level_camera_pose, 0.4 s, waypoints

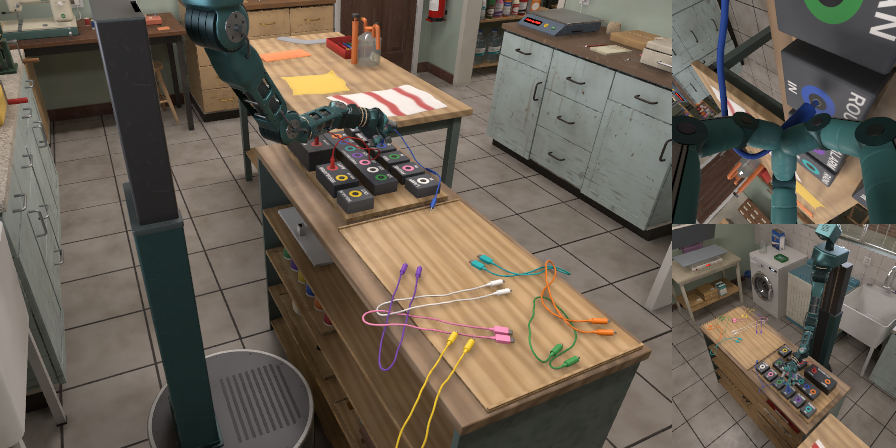R 165 738 1692, 40 65 65, -91 38 17, 0, tips 0 -9 138, 5 3 134, -9 5 138. Base. Camera 1717, 1 54 84, 100 -1 0
R541685673540565565409538517000t500500500i500500500m500500500 B500500500

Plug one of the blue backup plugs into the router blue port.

R541686676538565565408536517000t500512491i492495493m514492488
